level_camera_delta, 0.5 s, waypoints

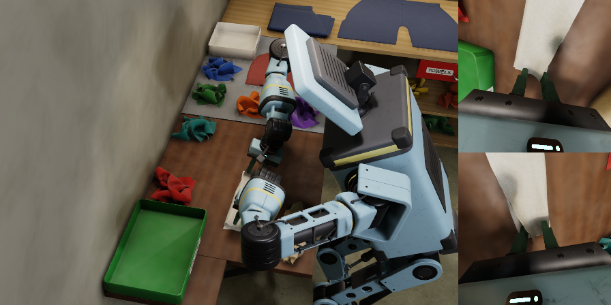R 124 1359 1428, -31 95 4, -93 -32 19, 29. L 75 1356 1191, -31 95 8, 93 32 -18, 28. Base. Camera 1387, 2 67 75, 100 -3 0

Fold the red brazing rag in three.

R529449494500500500501 L528449495500500500500 B500500500
